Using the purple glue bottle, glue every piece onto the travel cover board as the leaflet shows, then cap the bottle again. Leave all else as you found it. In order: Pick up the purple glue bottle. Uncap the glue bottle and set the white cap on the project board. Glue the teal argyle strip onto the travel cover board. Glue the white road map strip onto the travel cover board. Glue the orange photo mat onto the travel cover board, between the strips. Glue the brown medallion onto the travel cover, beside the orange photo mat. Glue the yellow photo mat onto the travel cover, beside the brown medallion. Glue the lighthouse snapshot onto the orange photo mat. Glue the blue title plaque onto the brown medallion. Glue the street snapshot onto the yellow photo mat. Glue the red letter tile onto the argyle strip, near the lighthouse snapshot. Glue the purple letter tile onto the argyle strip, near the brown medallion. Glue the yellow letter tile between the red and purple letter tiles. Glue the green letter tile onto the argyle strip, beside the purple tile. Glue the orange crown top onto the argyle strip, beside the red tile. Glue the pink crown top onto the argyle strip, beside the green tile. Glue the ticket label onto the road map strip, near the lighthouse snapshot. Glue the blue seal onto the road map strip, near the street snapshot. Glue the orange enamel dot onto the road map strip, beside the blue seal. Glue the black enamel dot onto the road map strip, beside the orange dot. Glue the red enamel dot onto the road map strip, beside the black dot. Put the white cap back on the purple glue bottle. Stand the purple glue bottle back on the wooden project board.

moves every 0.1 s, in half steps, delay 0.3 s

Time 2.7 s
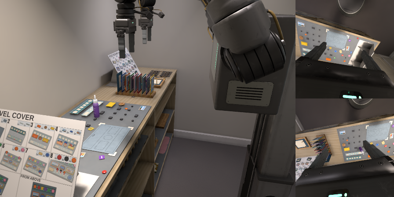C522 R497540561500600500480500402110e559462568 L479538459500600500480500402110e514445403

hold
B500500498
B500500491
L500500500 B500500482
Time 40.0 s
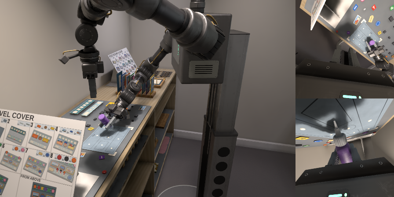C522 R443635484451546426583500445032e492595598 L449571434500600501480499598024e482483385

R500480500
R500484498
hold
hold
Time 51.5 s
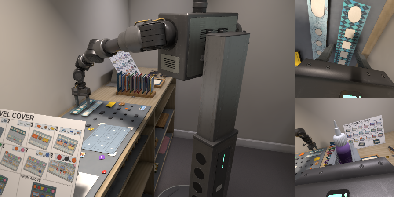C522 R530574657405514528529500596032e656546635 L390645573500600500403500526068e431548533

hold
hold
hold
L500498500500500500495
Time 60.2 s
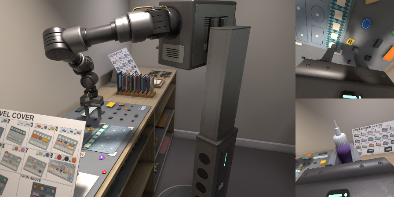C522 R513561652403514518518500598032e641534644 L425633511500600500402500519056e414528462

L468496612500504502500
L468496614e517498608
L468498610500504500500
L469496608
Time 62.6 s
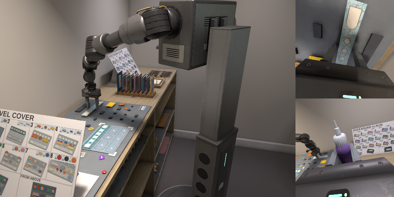C522 R513561652403514518518500598032e641534644 L409645567500600499403500526053e433542522

hold
hold
hold
L500500500500500500495
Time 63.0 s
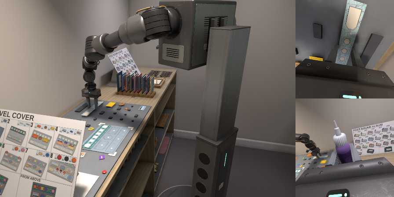C522 R513561652403514518518500598032e641534644 L409645567500600499403500526039e433542522

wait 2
L509462485e463462465
L521430466
L538438433
L556476407
L563494395e459490394
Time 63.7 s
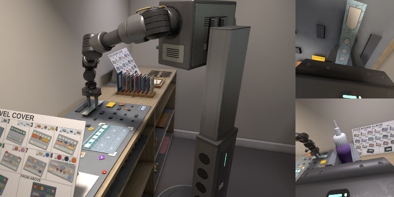C522 R513562653403514518518500598032e641534644 L410638564499600499403499526039e426535515

L564498393e469492399
L566500393e478500408
L567500393e484500410
L566500393
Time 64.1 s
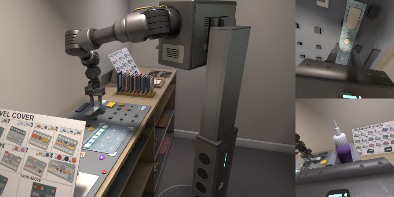C522 R513561652403514518518500598032e641534644 L424635540499600500403499526039e417532493

L563500395
L564500393
L563500395
L565500397e507506424
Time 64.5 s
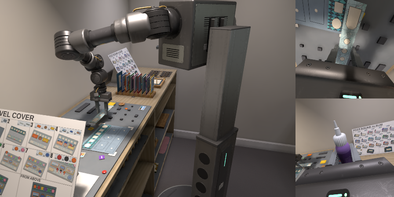C522 R513561652403514518518500598032e641534644 L437635520500600500403500526039e414533474

L565502397e508504426
L563502395
L561504399
L549524416
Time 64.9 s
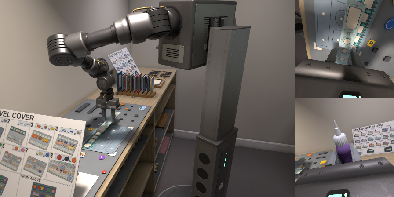C522 R513561652403514518518500598032e641534644 L452635495500600500403500526039e416534457

L535542443
L519532470
L505510490
hold
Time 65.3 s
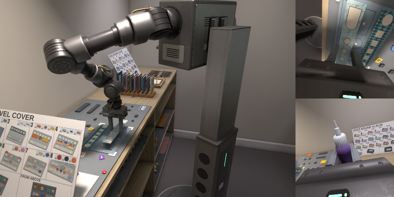C522 R513561652403514518518500598032e641534644 L461640480500600499403500526039e420539443

L500500502
hold
hold
L500514500
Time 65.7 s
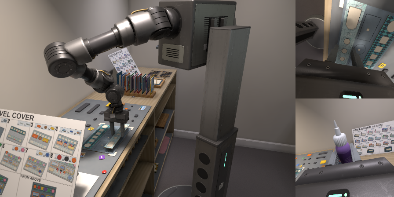C522 R513561652403514518518500598032e641534644 L461641479500600499403500526039e421539441

L500528500502500500500
L500526498
L500516498
L500508500
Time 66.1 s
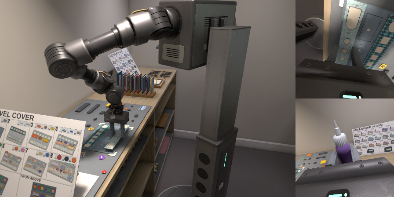C522 R513561652403514518518500598032e641534644 L462644479500600500403500526039e422541441

L500504500500500500510
L500502500500500500507
L500502500
hold
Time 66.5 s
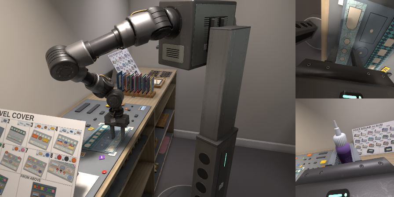C522 R513561652403514518518500598032e641534644 L462647479500600500403500526045e422542440

L500502500
hold
hold
L492458503
L479420510500494500500e482446498
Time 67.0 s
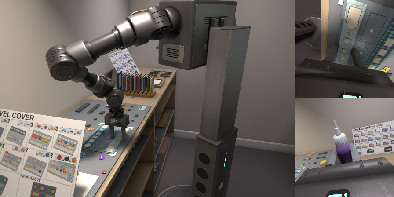C522 R513561652403514518518500598032e641534644 L462647479500600500403500526046e422542441

L444428525500472500500e480438500
L409462536500448500507e488452503
L388486546500438500500e489466509
L385494548498440500512
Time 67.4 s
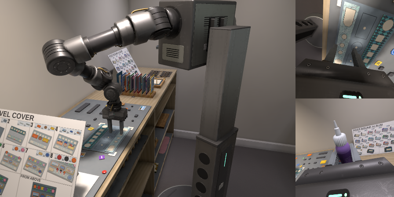C522 R513561652403514518518500598032e641534644 L456635481500600501402500518046e420534440

L383496548500440500500
L385496548500440500507
L385496548500440500500
L385496548500442502507e488498549
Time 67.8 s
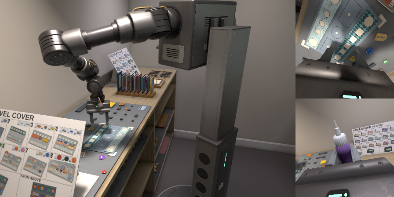C522 R513561652403514518518500598032e641534644 L432633491500600500404500473061e417528443

L385498548500442502500e487498557
L385498550500440502507e488502563
L387498548500442500500e490508573
L385496548500442502500
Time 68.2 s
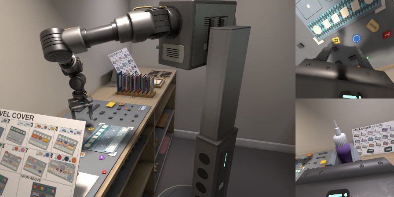C522 R513561652403514518518500598032e641534644 L405633503500600500428500430081e415527453

L390496545500444502500
L398498541500446502500
L431498528500466502500
L471500512498486502500e504500543
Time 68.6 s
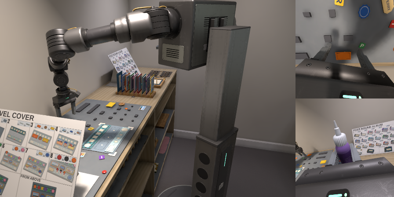C522 R513561652403514518518500598032e641534644 L383632512501600500460500409082e414530470

hold
hold
L502540496502502502500
L502574498
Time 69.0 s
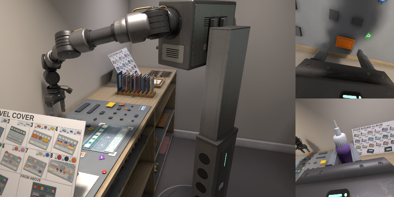C522 R513562652403514518518500598032e641534644 L374632516500600500475500403082e415531481

L502568498500502500500
L500540500
L500518500
L500506498
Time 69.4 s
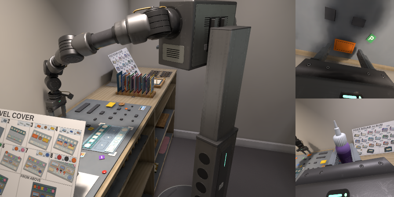C522 R513561652403514518518500598032e641534644 L374643516500600500474500403082e417539485

L500500498
hold
L500502500500500500485
hold
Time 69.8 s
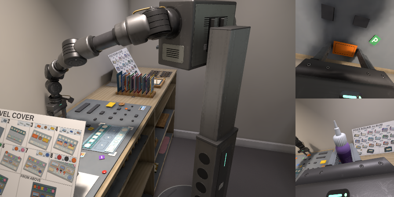C522 R513561652403514518518500598032e641534644 L375645515500600500474500403082e418541487

L500500500
hold
hold
hold
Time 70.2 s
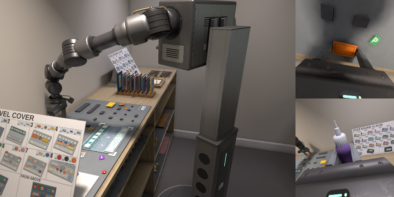C522 R513561652403514518518500598032e641534644 L375645515500600500474500403069e418541487

L500500500500500500496
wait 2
L513462491
L530430479
L556440455e478442384
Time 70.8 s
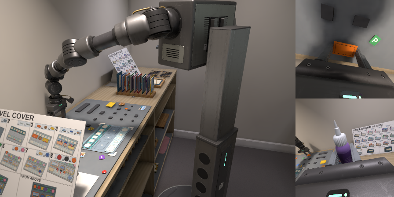C522 R513561652403514518518500598032e641534644 L375645515500600500474500404069e418541487

L584476437
L598494430
L600498430
L598500430
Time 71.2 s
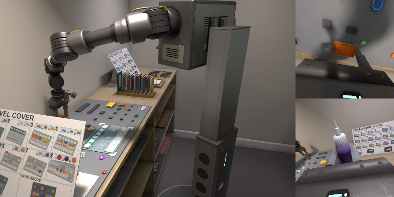C522 R513561652403514518518500598032e641534644 L386635507499600500474500403069e414531465

L598500430e520488411
L599500428e521486422
L601500428e525490426
L599500428e526490430
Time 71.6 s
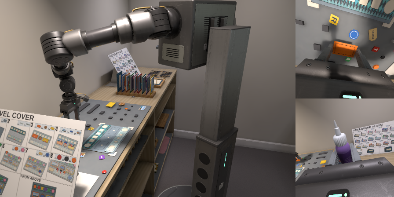C522 R513561652403514518518500598032e641534644 L406635493499600500474500403069e417529444

L598500430e528490434
L596500432e529492440
L594506432500502500500e529492442
L575526446e521506466
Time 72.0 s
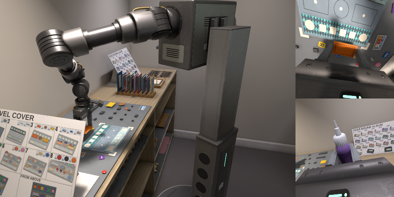C522 R513561652403514518518500598032e641534644 L427635477499600500474500403069e423527429

L553542462e511516487
L526532480
L507512493
hold
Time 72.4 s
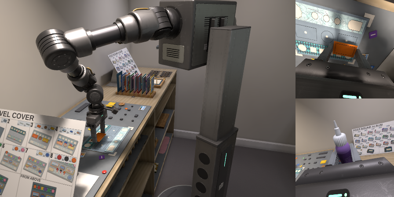C522 R513561652403514518518500598032e641534644 L443640466499600500473500404069e427528422

hold
L502512502500498498500
L500526504
L500526504
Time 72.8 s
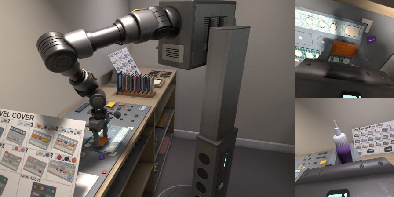C522 R513561652403514518518500598032e641534644 L444641465499600500473500404069e427529421

L500518502
L500510500
L500504500500500500510
L500500500500500500507
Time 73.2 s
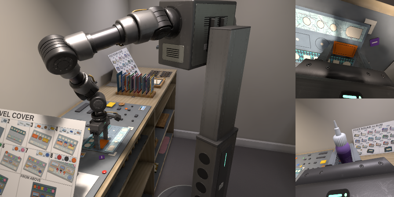C522 R513561652403514518518500598032e641534644 L444646466500600500474500404069e427532424

hold
hold
hold
hold
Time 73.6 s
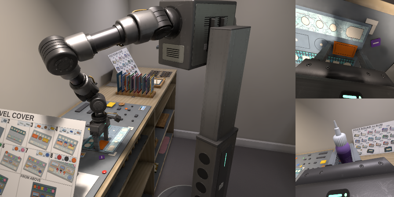C522 R513561652403514518518500598032e641534644 L444647466500600500474500403077e427532424

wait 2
L501456506
L502418520500502500500
L505430559500514500500
L508466597500526500497
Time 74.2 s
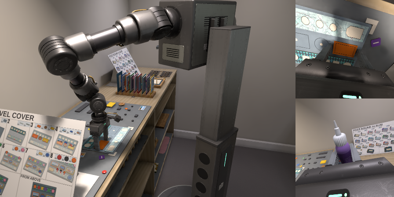C522 R513561652403514518518500598032e641534644 L444646466500600500474500403076e427530423

L508486619498532500500e449532624
L507494625498532500500
L507498623498530500497
L509498623500530500494
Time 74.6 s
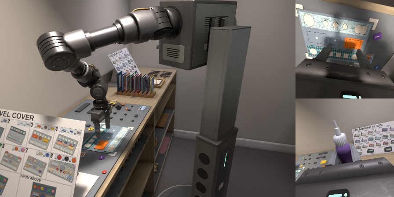C522 R513561652403514518518500598032e641534644 L446633480500600501462501408076e420532437

L512496621500530500500
L512498619500530500497e497508632
L509498623500530500500
L508498621500530500500
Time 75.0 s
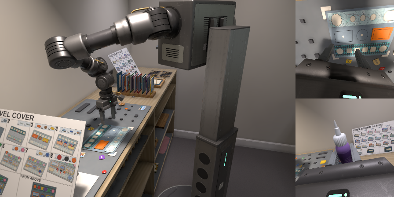C522 R513561652403514518518500598032e641534644 L447633507500600500442500419067e416537465

L510496619500530500500
L510496617502528500495
L510496617502528500500
L510498619500530500497e539490608
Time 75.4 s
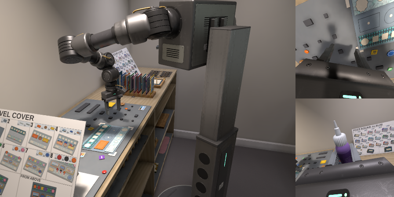C522 R513562652403514518518500598032e641534644 L449633533501600499425500434064e418538491

L510498621500530500500e547488608
L510496621502530500500e551488601
L510496619502530502500
L508496613502528502500
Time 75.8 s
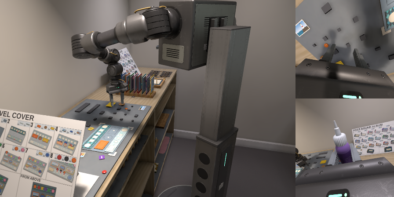C522 R513561652403514518518500598032e641534644 L451632558501600499412500452056e426536514

L506498569500516500500
hold
L498500500
L496500496502500500500
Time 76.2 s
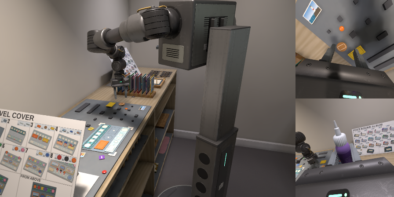C522 R513561652403514518518500598032e641534644 L454631583501600499404500471056e439535532

hold
L500508500
L500542500502500502500
L498574498
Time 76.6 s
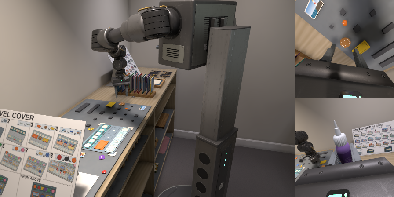C522 R513561652403514518518500598032e641534644 L453631584501600500404500472056e438535532

L496568496
L496538496
L500516498
L502506500
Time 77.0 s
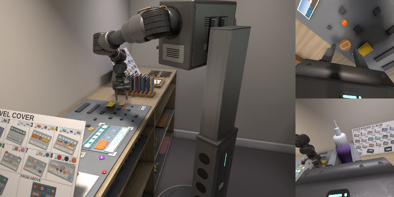C522 R513561652403514518518500598032e641534644 L453643584500600500404500472056e442542532

L502502500
hold
L498500498500500500485
hold
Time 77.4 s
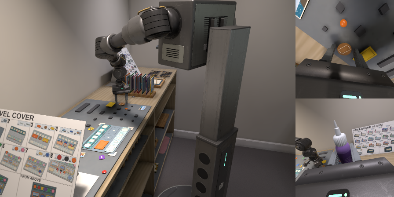C522 R513561652403514518518500598032e641534644 L453645583500600500404500472056e443544533

hold
hold
L502500500500500500496
hold
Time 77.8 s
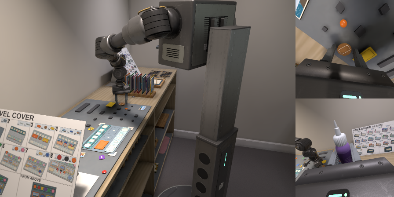C522 R513561652403514518518500598032e641534644 L453645583500600500404500472043e443544532

L500500500
hold
hold
L499462484e473472486
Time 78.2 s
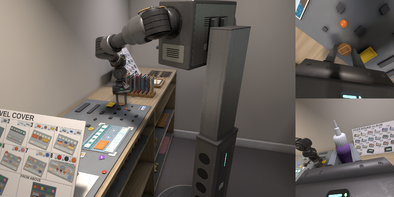C522 R513561652403514518518500598032e641534644 L453645583500600500404500472043e443544532

L499430462500498500500e447452463
L494442425500494500500e433464436
L493476391500492500500e433488414
L495496377500492498500e440500404
L495500375498492498500
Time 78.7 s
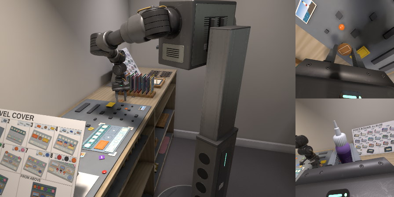C522 R513562652403514518518500598032e641534644 L453636575499600501405499470043e434537525

L495502377498492500500
L495500377498492500500
L495500377500492500500
L496500379500492498500
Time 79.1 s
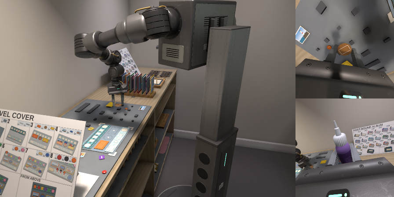C522 R513561652403514518518500598032e641534644 L451635546499600501407499463043e422538504

L497500377500492498500e479492392
L495500377500492500500
L494500379498492500500
L495500377498492500500
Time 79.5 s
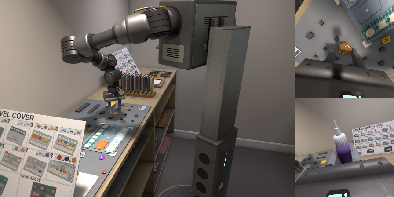C522 R513561652403514518518500598032e641534644 L450635523500600501409500458043e416537481

L495500377500492500500
L494506383500492500500
L496526403500494500500
L498542434500496500500
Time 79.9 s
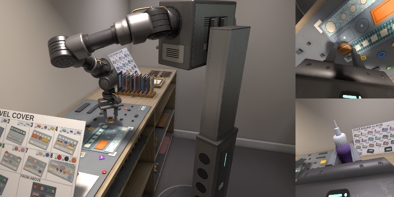C522 R513561652403514518518500598032e641534644 L449635497499600500412500453043e416535454

L497530466
hold
L500500502
hold
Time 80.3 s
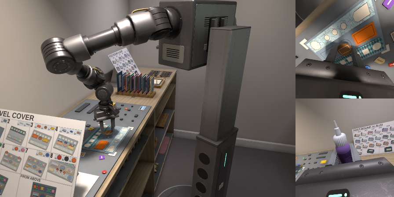C522 R513561652403514518518500598032e641534644 L448641482499600500413500450043e421535438

hold
L500500498
hold
hold
